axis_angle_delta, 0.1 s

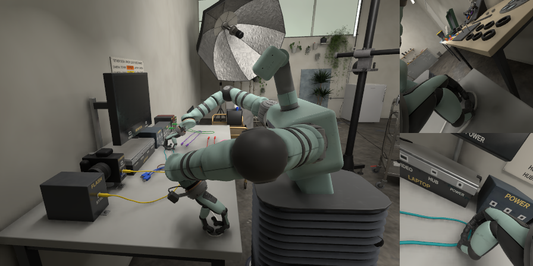R 649 -295 -3, 6 33 -94, 98 -17 0, 0, tips 16 33 90, 16 45 91, 6 36 61. L 365 331 -3, 1 13 -99, 100 -8 0, 0, tips 15 -33 90, 16 -47 92, 5 -36 63. Base. Camera 341 823 423, 11 -96 -27, -99 -11 -2

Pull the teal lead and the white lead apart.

right position: 0.1 -0.3 0.0; gripper: 0.1; thumb: -0.1 0.1 0.0; index: 0.0 0.1 0.0; middle: 0.0 0.0 0.0
left position: 0.0 0.0 -0.1; rotation: -0.24 0.20 -0.95 0.1; gripper: 0.0; thumb: 0.0 0.0 0.1; index: 0.0 -0.1 0.0; middle: 0.0 0.0 0.0
base: 0.0 0.0 0.0
